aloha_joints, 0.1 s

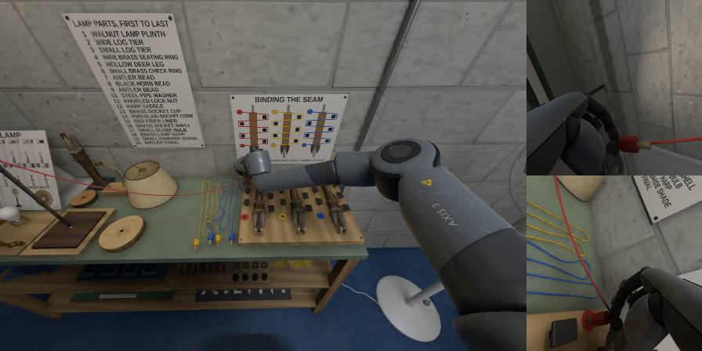R joints 92 29 -106 79 41 -34 53, 707 64 803, 39 -20 -90, 66 74 12, 0, tips 17 38 107, 24 50 105, 6 44 69, -13 41 62. L joints 61 109 13 68 60 -56 -41, 295 725 1566, 48 87 -12, -64 25 -73, 0, tips 18 -38 107, 24 -52 109, 6 -44 69, -13 -41 61. Torso joints 521. Base. Head 0 40. Camera 132 0 1286, 77 0 -64, 0 -100 0
[1.071, 1.908, 0.222, 1.195, 1.041, -0.980, -0.708, 0.00, 0.018, -0.038, 0.107, 0.024, -0.052, 0.109, 0.006, -0.044, 0.069, -0.013, -0.041, 0.061, 1.599, 0.514, -1.854, 1.386, 0.709, -0.595, 0.931, 0.00, 0.017, 0.038, 0.107, 0.024, 0.050, 0.105, 0.006, 0.044, 0.069, -0.013, 0.041, 0.062, 0.521, 0.000, 0.000, 0.000, -0.001, 0.697]

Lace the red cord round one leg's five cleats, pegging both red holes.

[1.063, 1.919, 0.204, 1.192, 1.055, -0.964, -0.699, 0.00, 0.018, -0.039, 0.107, 0.024, -0.050, 0.108, 0.006, -0.044, 0.068, -0.013, -0.041, 0.061, 1.576, 0.499, -1.868, 1.366, 0.697, -0.588, 0.932, 0.00, 0.017, 0.041, 0.106, 0.024, 0.049, 0.108, 0.006, 0.044, 0.069, -0.013, 0.041, 0.062, 0.520, 0.000, 0.000, 0.000, -0.002, 0.697]
